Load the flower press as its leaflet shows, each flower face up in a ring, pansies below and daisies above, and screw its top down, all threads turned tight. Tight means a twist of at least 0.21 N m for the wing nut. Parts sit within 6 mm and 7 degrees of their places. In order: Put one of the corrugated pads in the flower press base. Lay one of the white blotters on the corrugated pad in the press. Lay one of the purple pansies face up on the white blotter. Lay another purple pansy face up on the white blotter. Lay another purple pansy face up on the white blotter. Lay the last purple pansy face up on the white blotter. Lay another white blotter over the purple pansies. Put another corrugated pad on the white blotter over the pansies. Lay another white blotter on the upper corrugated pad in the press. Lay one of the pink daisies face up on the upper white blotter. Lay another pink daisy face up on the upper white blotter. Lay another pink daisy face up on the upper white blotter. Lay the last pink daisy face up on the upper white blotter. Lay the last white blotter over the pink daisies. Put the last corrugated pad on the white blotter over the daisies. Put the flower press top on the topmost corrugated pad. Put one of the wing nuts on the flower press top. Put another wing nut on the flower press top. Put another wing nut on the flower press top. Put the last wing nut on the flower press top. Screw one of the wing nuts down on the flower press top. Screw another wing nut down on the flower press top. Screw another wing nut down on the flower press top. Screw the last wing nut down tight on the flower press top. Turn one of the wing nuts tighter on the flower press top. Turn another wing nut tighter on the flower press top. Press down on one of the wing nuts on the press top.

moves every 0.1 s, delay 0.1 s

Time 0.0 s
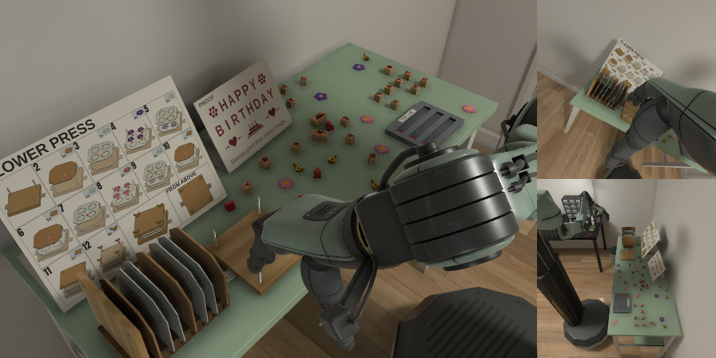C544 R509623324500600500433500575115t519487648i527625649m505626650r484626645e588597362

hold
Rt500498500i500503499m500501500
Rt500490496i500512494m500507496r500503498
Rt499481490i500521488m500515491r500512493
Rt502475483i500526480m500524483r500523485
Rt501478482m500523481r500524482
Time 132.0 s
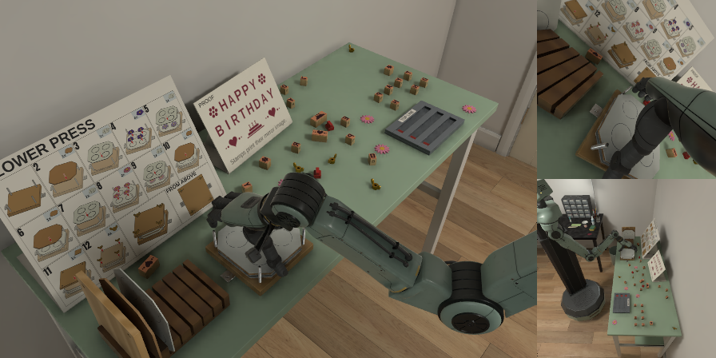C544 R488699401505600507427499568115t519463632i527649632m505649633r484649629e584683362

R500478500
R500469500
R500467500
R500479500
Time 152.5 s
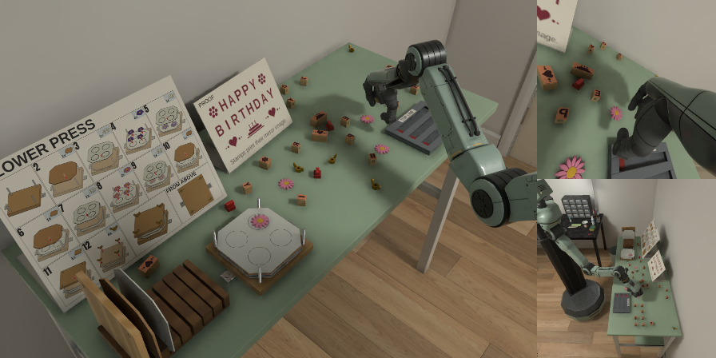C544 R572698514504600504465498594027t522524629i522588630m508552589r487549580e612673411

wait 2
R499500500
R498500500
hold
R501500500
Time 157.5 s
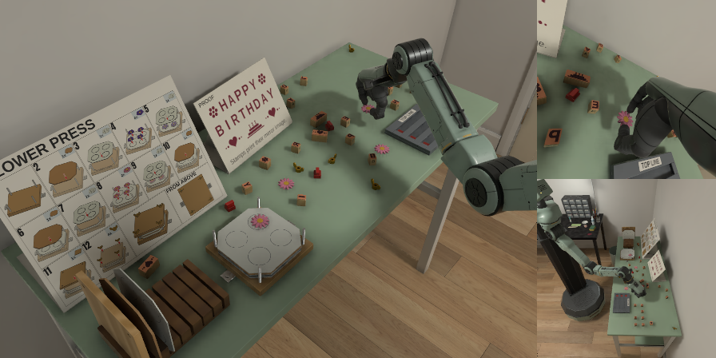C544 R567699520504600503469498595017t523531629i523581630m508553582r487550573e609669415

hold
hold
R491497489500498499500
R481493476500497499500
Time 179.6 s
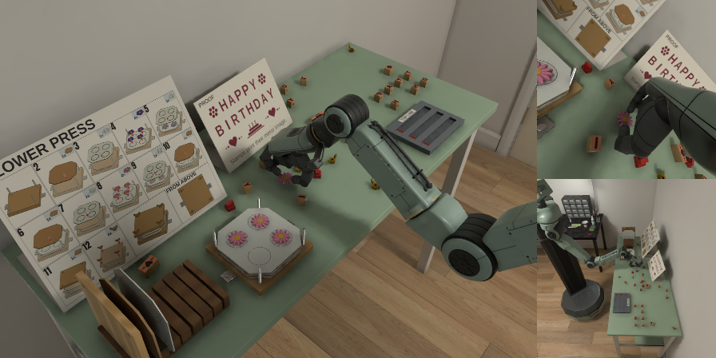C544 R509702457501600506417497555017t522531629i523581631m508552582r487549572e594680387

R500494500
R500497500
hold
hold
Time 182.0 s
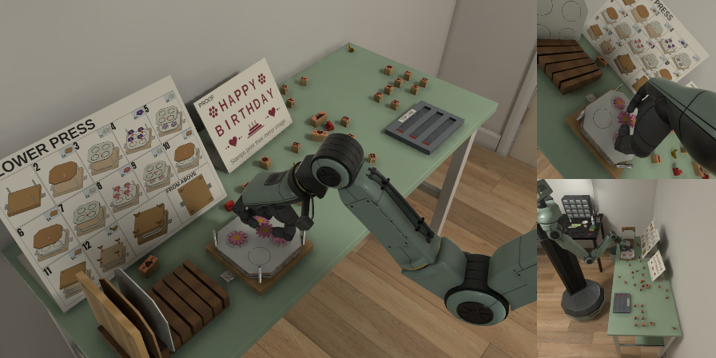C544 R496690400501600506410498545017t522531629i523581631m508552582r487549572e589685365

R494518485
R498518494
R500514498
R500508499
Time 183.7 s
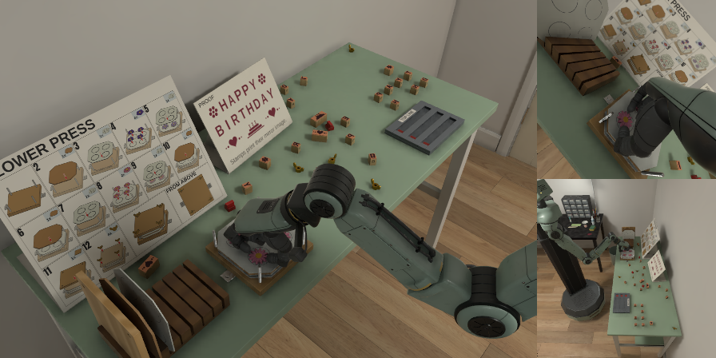C544 R494698396500600505410498543024t522526629i522586631m508552585r487548576e593687362

Rr500500503
R500499501
R500492501
R500483500
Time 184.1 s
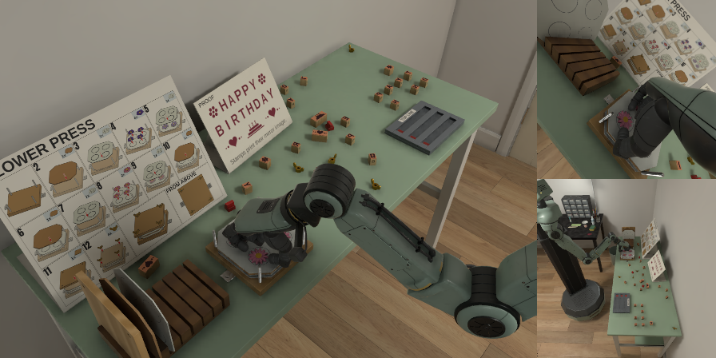C544 R494698396500600505410498543027t522525629i522588631m508552589r487548579e592687362

R500474500
R500469500
R501469500m500500501
R501474500
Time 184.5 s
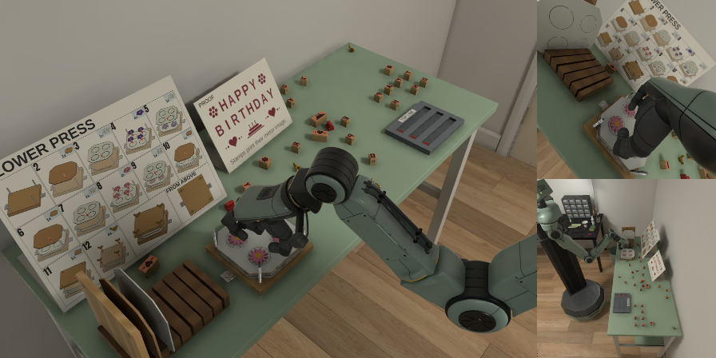C544 R494686396500600506410498543027t522525629i522589631m508552589r487548580e586683364

R500485500
R500495500
hold
hold
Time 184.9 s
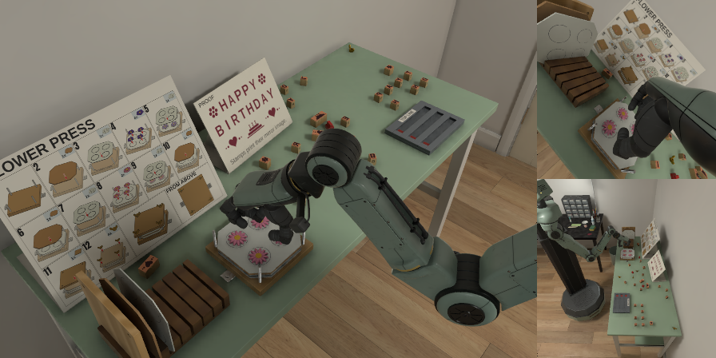C544 R494681396500600505410498543027t522525629i522589631m508552590r487548580e584682365

Rt500499502i500503501
Rt500487511i499518505m499503511r500500507
Rt500467515i501541504m498531538r498511531
Rt499448506i503551499m497571542r496554554
Rt497446489i506540494m498593525r494598538
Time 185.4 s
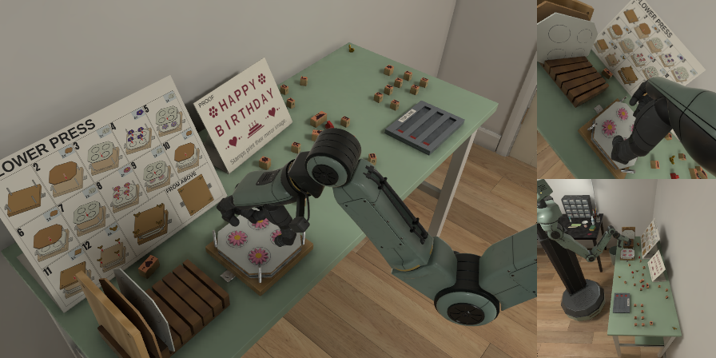C544 R494681396501600505410498543068t522504643i521617637m506565616r486551599e584682365

Rt494462483i505525491r498589515
Rt498482487i503515493r502554492
Rm500515494r503517493
Rt502497496r501511494
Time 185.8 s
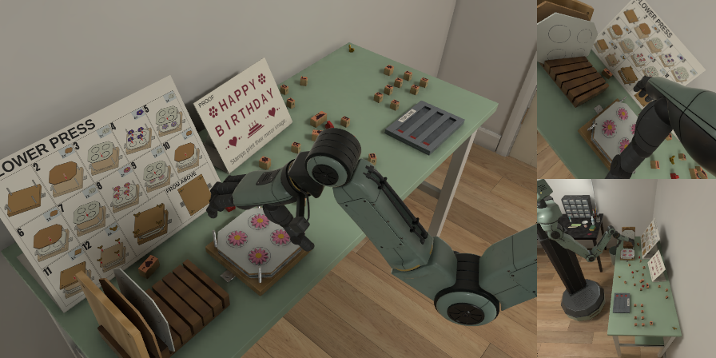C544 R494681396500600505410498543115t518457628i527654627m505650629r484648627e584682365

Rt501499498r500508495
R498500499498501501500t500503501i500496503m501497503r500499502
R494500496495501504500t500505503i500494505m501495505
R489500494491501507500t500505504i500495505r500496505
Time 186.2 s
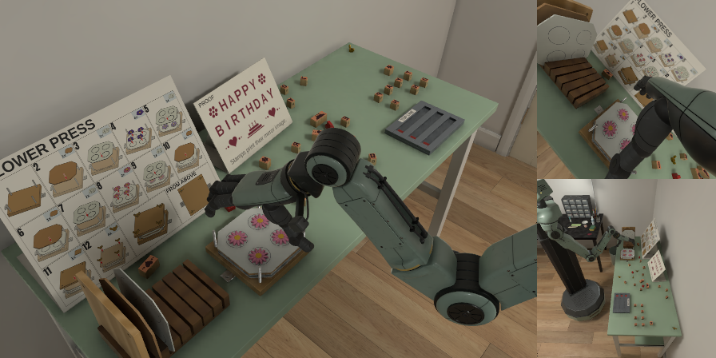C544 R493681395498600502410497544115t519459628i527652629m505652630r484652627e584682365

R485500492488502509500t500504505i500496504m500497504r500498503
R483500490486502510500t500502501i500499500m500499500
R483500489485502511500i500499501m500499501
R483500489485502511500t500501500m500499501
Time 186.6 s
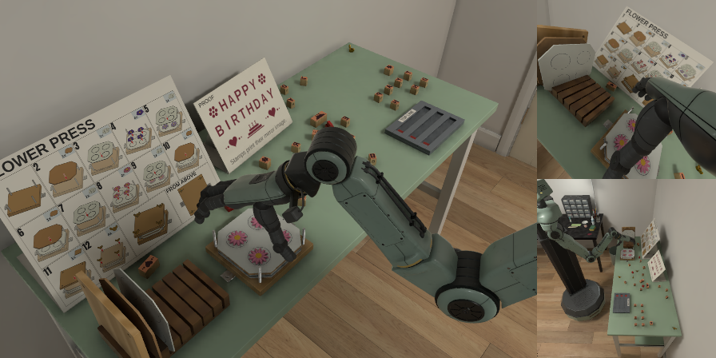C544 R485680390484597482412494547115t519462630i527649632m506650632r484650629e585682367

R483501489485502511500t500500501
R483501489485502511500
R483501489484502511500t500500501
R482501488484503511500
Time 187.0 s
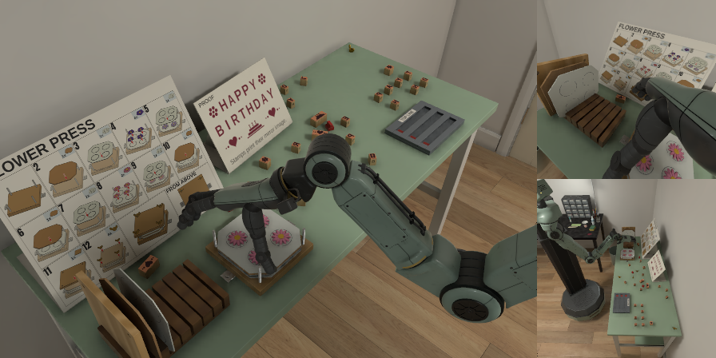C544 R478680385470589464414492551115t519463632i527649632m506649634r484650629e587683368

R482501488485503511500
R483501488485503511500
R483502488484503511500
R483502488484502511500
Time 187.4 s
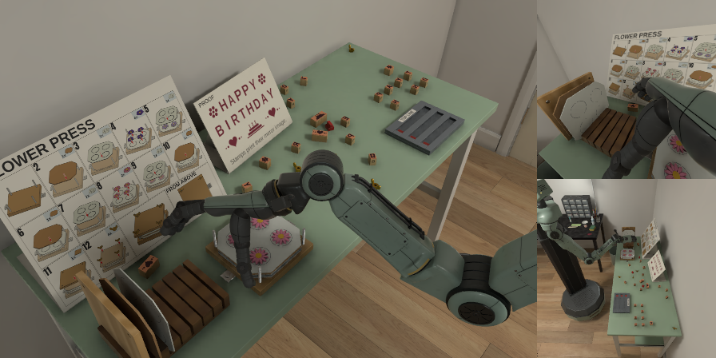C544 R469680379456572447418492556115t519463632i527649633m506649634r484650629e590685367

R483502488485503511500
R483502487485503511500
R483502486484503511500
R483502487484504510500
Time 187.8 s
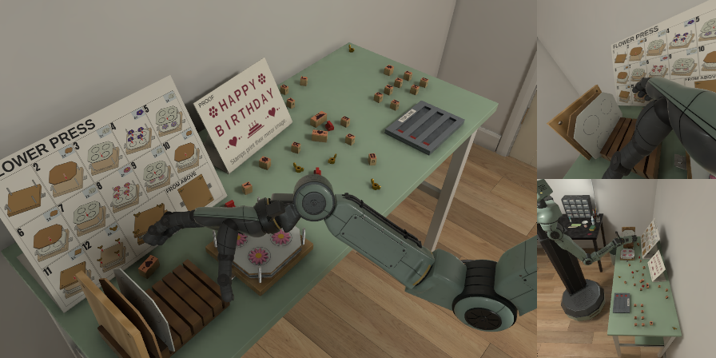C544 R460679372443547433421493561115t519463632i527649633m506649634r484650629e593687365

R483502486484504510500
R483502484485503510500
R483503484485504509500
R484502484487504508500
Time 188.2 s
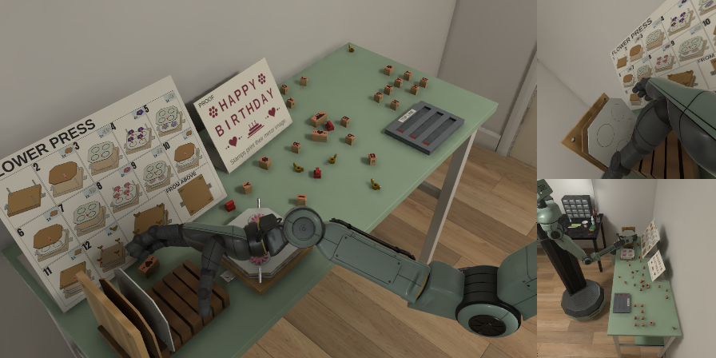C544 R452679365435522427425497566115t519463632i527649633m506649634r484650629e593687362

R484502483491503505500
R484501483495502502500
R487500486498501501500
R491500491
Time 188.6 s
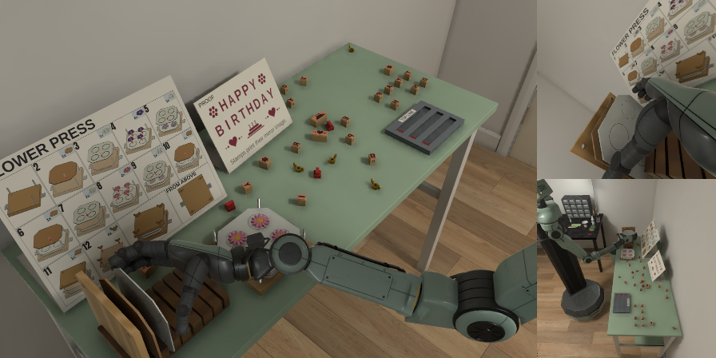C544 R446679359432512428427500569115t519463632i527649633m506649634r484650629e591686360

hold
R500500498
hold
R500500500
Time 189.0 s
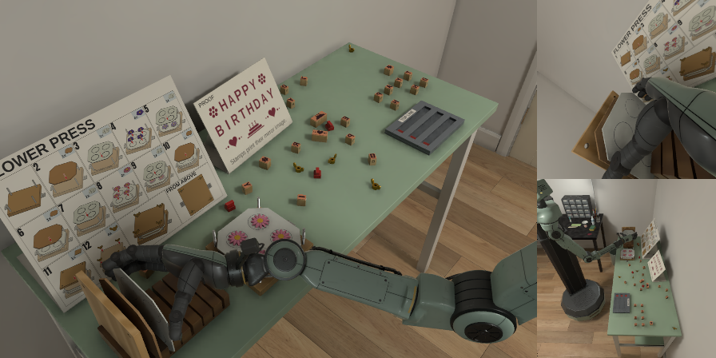C544 R444679357432512428427500569115t519463632i527649633m506649634r484650629e589686359

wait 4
R501500501
hold
hold
hold
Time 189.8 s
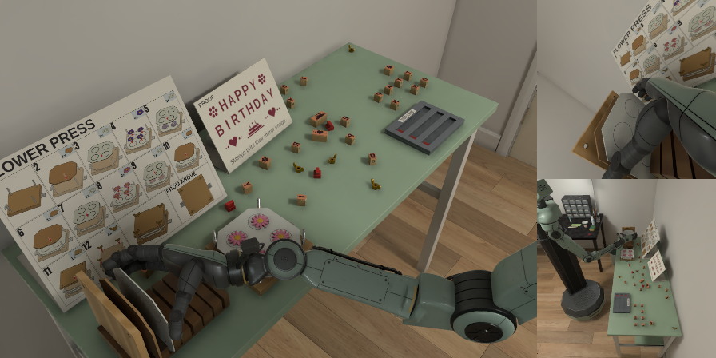C544 R444679358432512428427500569115t519463632i527649633m506649634r484650629e589686359

R502500501t500504503i500496503m500496503r500495503
R503500501t500508505i500493506m500493506r500492506
R502499501t500511507i500490508m500490508r500489508
R501499501t500510506i500489508m500489508r500490508
Ri500495504m500495504r500496504
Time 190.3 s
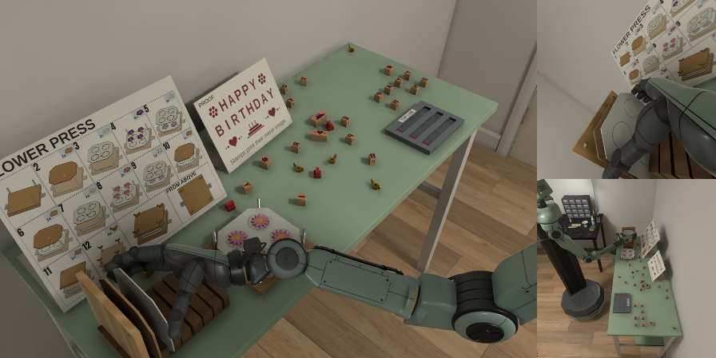C544 R445679358432512428427500569115t519470637i527642638m506642639r484642635e590686359

Rt500500502i501500500m499500500r500496503
R500500499t500494497i500499500m500500499r500497502
R500500498t500497498i500497501m500498500
Rt500500498i500495501m500497500
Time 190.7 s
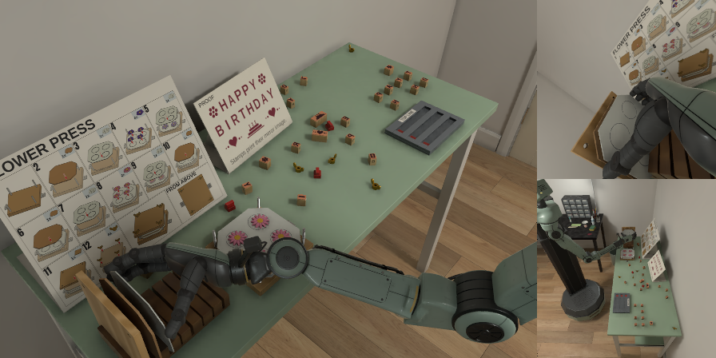C544 R445679358432512428427500569115t520472640i527639641m505639642r484636640e590686359

Rt500499499i500498501m500498500
Rt500502501i500495503m500496502r500498501
Rt500503502
hold
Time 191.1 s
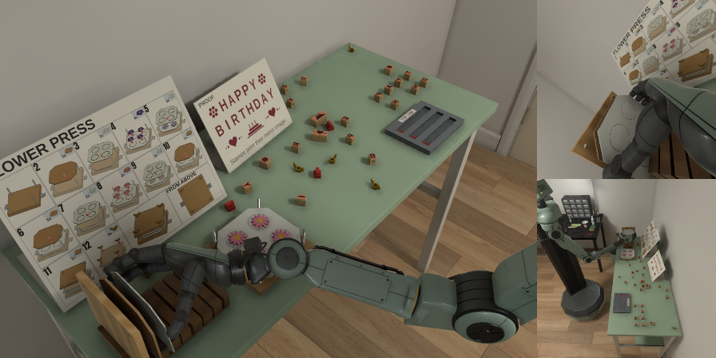C544 R445679358431512428428499569115t520471638i528637642m505637643r484635641e590686359

R500500500500500500500t500506502i500493503m500494503r500497501
Rt499506502i500491504m500493503
Rt499506502
Rt498502500i499492503m500494502
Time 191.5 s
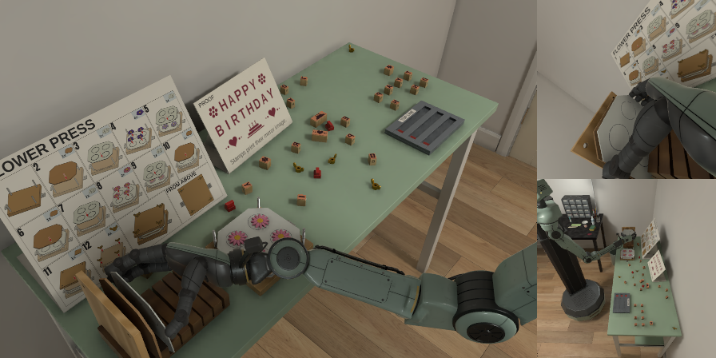C544 R446679358431512428428499569115t520474640i528636643m505637644r484634641e590686359

hold
Rt498501500i500494502m500495501
Rt500501500i500498501m500498500r499500500
R499499498t502500500i500501500m500501500r500501500
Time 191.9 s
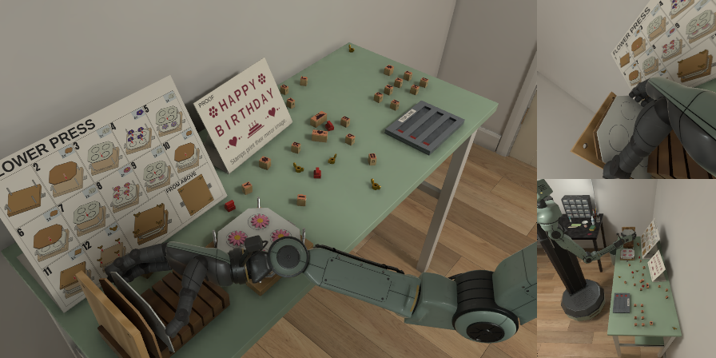C544 R445679359432512428427499569115t520474640i528636643m505636644r484633641e590686360

R498499498t501500500m500501500r500501499
R498499497499500500500t500499499i500501499m500501499r500501499
R497499497t499499499m500501499r500501499
R496499497t498498499i500502498m500502498r500502499
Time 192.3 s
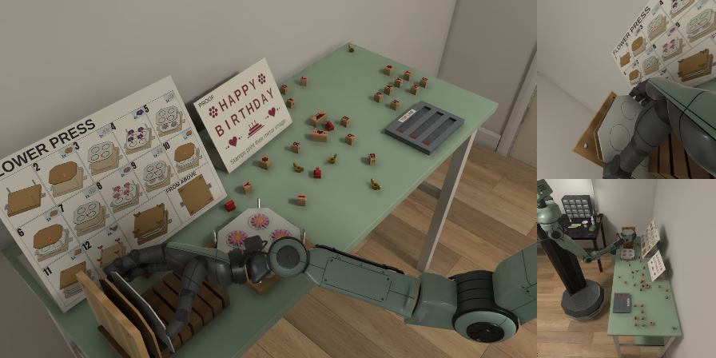C544 R445679358432512428427500569115t519473639i527638642m505638644r484635640e590686359

R497499497t500494497i500506495m500506495r501505496
Rt501490492i500510491m500509492r500512491
R499500499i500507494r500510491
Rt501496497m500504496r500508494
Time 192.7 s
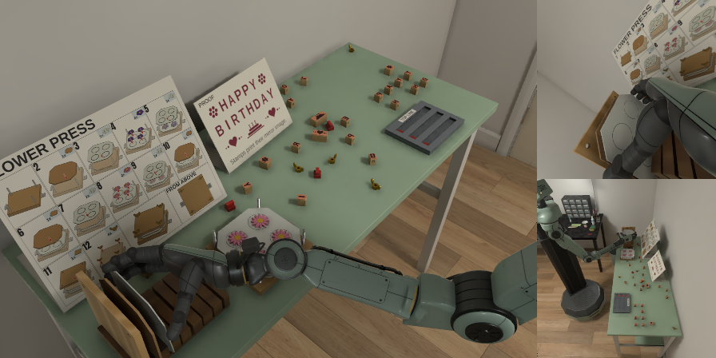C544 R444679357432512428427500569115t516466635i528645636m505645637r484643634e589686359

Rt504499500r500502498
Rm500499500
Ri500499501m500499501
Rt500504503i500495504m500495504r500496503
Rt500508504i500492506m500492506r500493506
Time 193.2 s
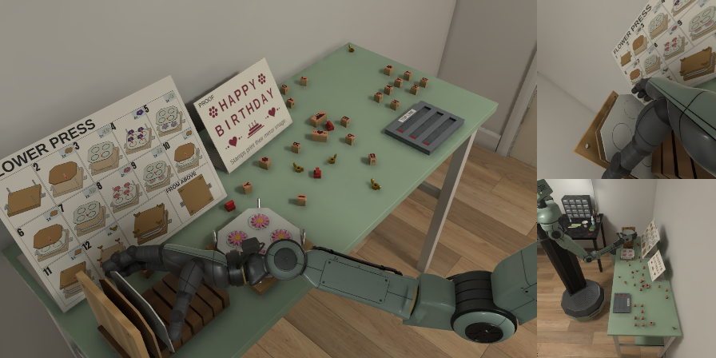C544 R444679357432512428427500569115t519464634i528646635m505647636r484648630e589686359

Rt500511506i500490508m500490508r500490508
Rt500510506i500495504m500495504r500494505
Rt500503503i500499500m500495503r500495503
Rt500495497i500497500m500499499r500495504
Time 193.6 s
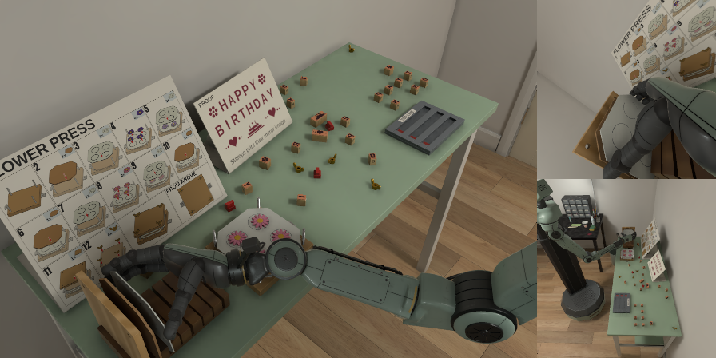C544 R444679358432511428427500569115t519472639i527639641m505639643r484639638e589686359

Rt500498498i500495502m500498500
Rt500503500i500494502r500499500
Rt500504502i500496502m500498500r499496501
Rt500506503i499494503m500496502
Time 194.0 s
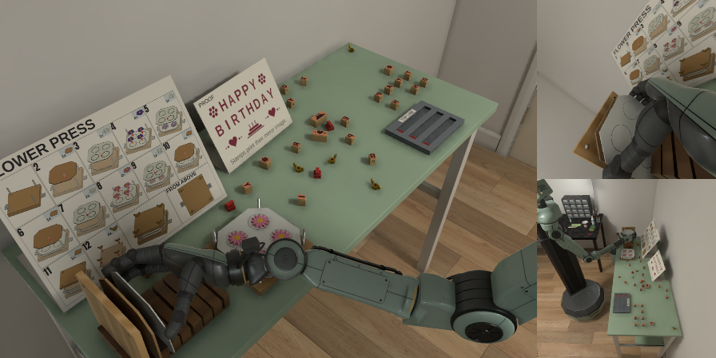C544 R444679358432512428427500569115t520471638i528637641m505638642r484637640e589686359

Rt499505502i499492504m500495502r500497501
hold
Rt499503501i500491504m500495502
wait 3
R499496499
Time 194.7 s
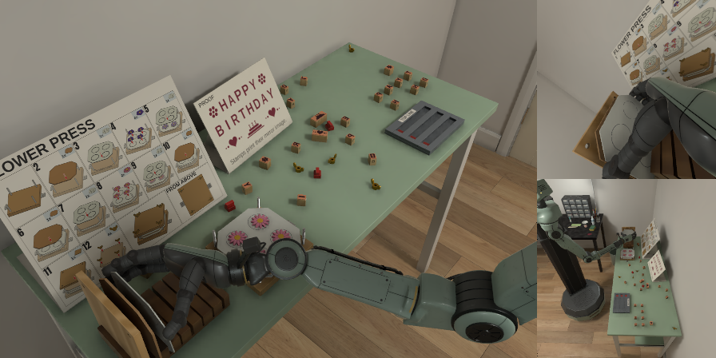C544 R445679358432511428427500569115t520473640i527638642m505637643r484637639e589686359

R499492499t498502500r500496502
R499486499
R499481500500500500500
R500481500r501495502
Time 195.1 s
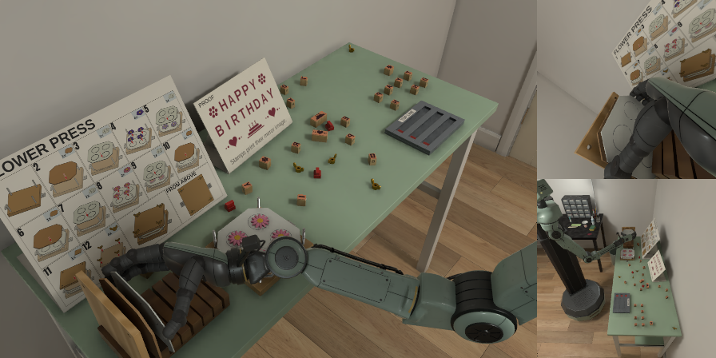C544 R444676358432512428428500569115t519473639i527637642m505637644r483637640e589686359

R500484500
R500485500
R501487500501500500500
R504492503505499496500
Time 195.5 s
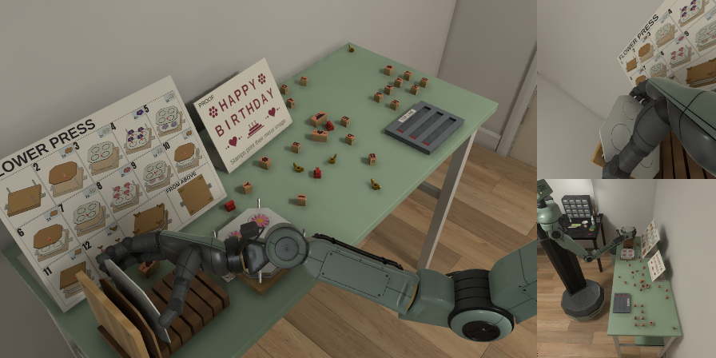C544 R444668357432512428427500569115t520473639i527637642m505637644r484636640e588685359

R507498507510499492500t497501500r500495502
R511501511513499490500
R514502513514499488500
R517502515514499488500
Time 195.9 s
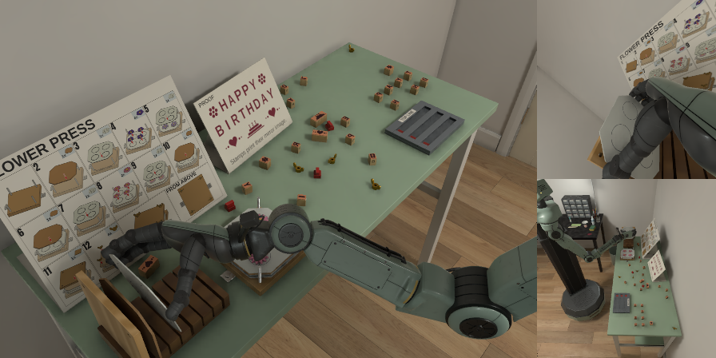C544 R447668360434528430427499568115t520472639i527636643m505637644r484635641e587685361

R518502516514500487500
R518502516514500487500
R518501515513499487500
R519502515513499487500
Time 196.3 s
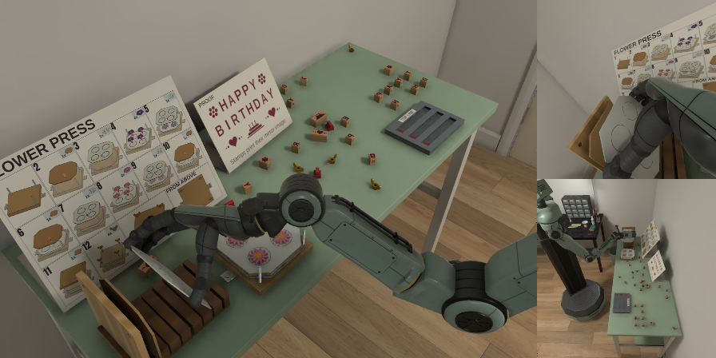C544 R456670368442553439427499568115t519472639i527636643m505636644r484635641e586684363

R519502516514499487500
R518503516514499486500
R518504516513499486500
R517506516513499486500
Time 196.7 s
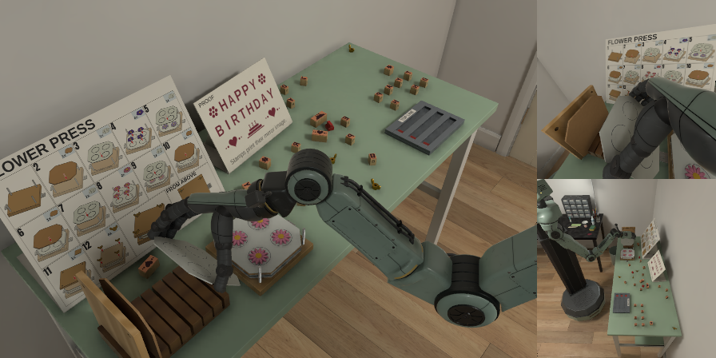C544 R465672376457577453426500568115t519472639i527636643m505636644r484635641e582681365

R517508516514500486500
R517509517514500487500
R517511517514499487500
R517513518514499487500
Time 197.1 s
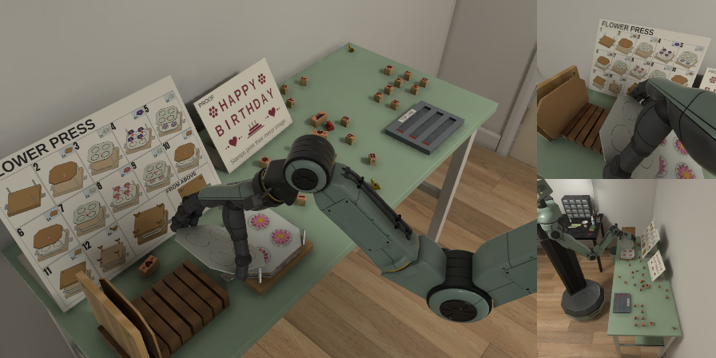C544 R473676384471590468427501568115t519472639i527636643m505636644r484635641e580679365

R517514518514500487500
R517514518514501487500
R516514517513500487500
R514513515512500489500i501493503m500497500r501495502
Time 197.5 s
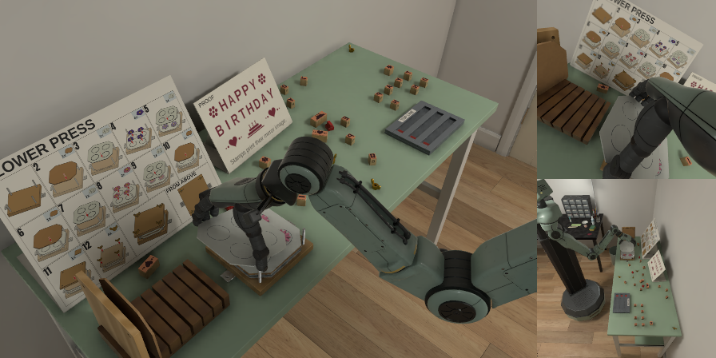C544 R482683394491599490427500568115t519472639i527636643m505636644r484635641e579679364

R512511513511500491500
R509509509508500493500
R506506507505500495500
R503503504503500497500
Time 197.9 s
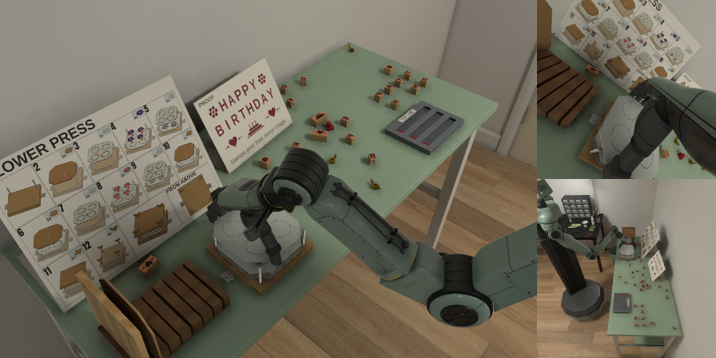C544 R488688399503600504427500568115t519472639i528636643m505636644r485634641e579679363

hold
hold
R500502501502500500500
R500505502503500499500
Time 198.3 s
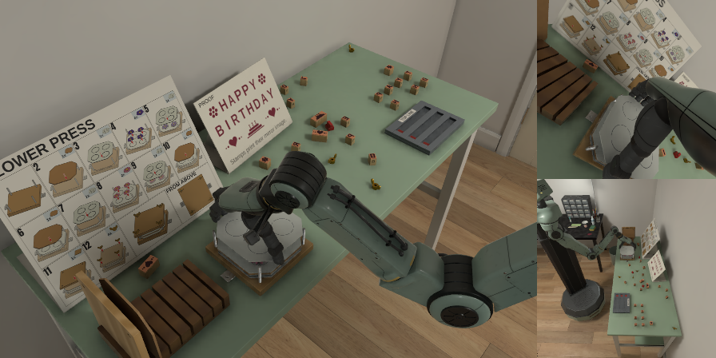C544 R488688400505600506427500569115t519472639i528636643m505636644r485634641e579680362

R500512501502500499500
R499517500
R500518500
R500514500
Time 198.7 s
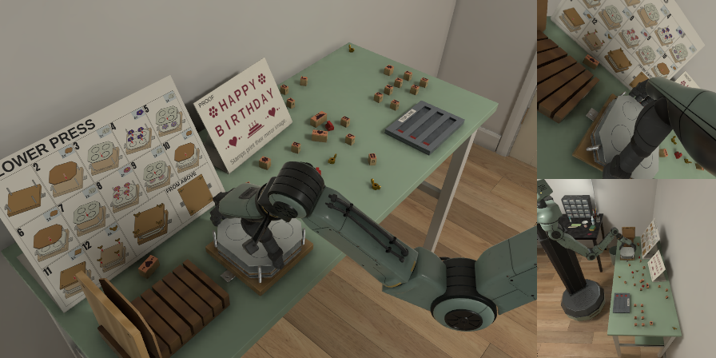C544 R488693401506599508427499569115t519472639i528636643m505636644r485634641e581681362

R501508500
hold
hold
hold
